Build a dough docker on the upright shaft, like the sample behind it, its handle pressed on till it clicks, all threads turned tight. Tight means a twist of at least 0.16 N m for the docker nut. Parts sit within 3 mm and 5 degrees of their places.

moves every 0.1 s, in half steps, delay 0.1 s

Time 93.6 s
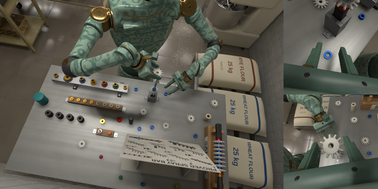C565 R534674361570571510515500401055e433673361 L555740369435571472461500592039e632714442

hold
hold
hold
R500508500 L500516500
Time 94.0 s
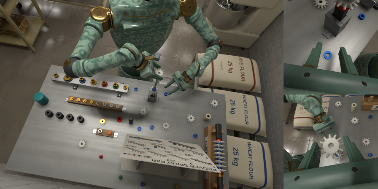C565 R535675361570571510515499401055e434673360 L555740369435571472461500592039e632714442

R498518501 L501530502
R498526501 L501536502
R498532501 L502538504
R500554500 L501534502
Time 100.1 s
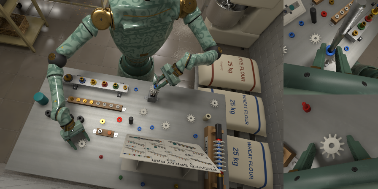C565 R437750286542571443419500441070e402697387 L534712361436571471459500591021e621703416

hold
hold
R500500500500500500460 L501498502500500500517
R500500500500500500460
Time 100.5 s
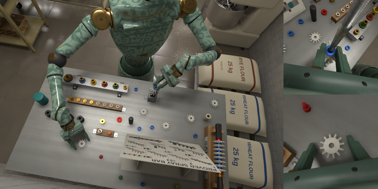C565 R437750286542571443419500441069e402697387 L534714361436571471458500591021e621705417

R501498502500500500460
R501498502500500500490
R498496501500500500490 L503498501
R501478502500500500490 L517490508
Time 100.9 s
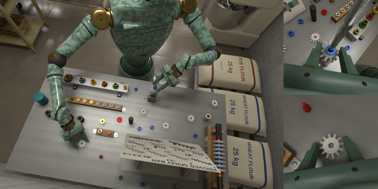C565 R437750286542571443419500441055e402697387 L534714361436571471458500591038e621705417

R506456504498498501500 L537484514
R523434518500492500500 L563484503500490500500
R541420534500486500500 L578492483500478500500
R557418545500480500500 L573506458500470500500
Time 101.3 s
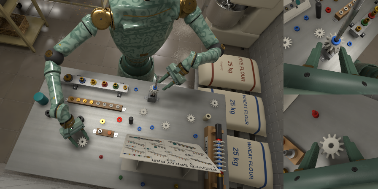C565 R441740288543571444422499438055e399693388 L544711361437571467454500589038e626703421

R567422551502478499500 L562520442500464500500
R569426552502476499500 L554526434500462500500
R570426554502476499500 L553528433499462498500e492516501
R570426554501476497500 L556528434499460498500
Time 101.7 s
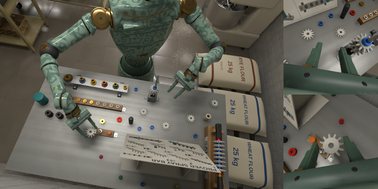C565 R453725298550571451431499428055e395686391 L556714351446571454435500576038e629704426

R570426554501476497500 L556526434500460500500
R570426554502476499500 L556526434500460500500
R570424554502476499500 L554526434499460498500
R570424554499476498500 L555526436499460498500
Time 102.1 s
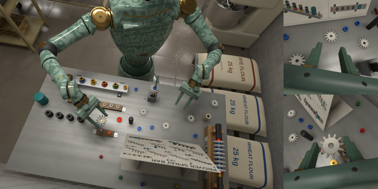C565 R469708311559571462446499416055e394682390 L569721334464571440414500551038e627706424

R571426556499474498500 L557526435500460500500
R571426556502474499500e522482471 L555528436500462500500e481496478
R568424555502476499500 L555526436497462499500e486482473
R569424557502476499500 L555526436497460499500e486474469
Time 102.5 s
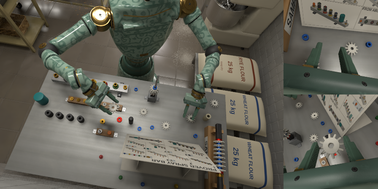C565 R482694321564571471460499408055e398679385 L580727322480571433404499528038e623707420

R569426557500476500500 L554526439500460500500e482472464
R568426555500476500500 L554528439500462500500e474472461
R568426555501476497500 L553532441499464498500e469474461
R569428557501476497500 L539536459499474498500e474482470
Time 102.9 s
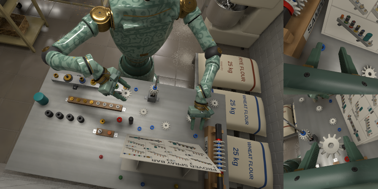C565 R499676335569571485479499402055e406674376 L594734306502571430400499496038e619701413

R572434558500476500500 L521536478499484498500e482494484
R577448564500474500500 L508522492e490498493
R580470567499472498500
R577508564499472498500
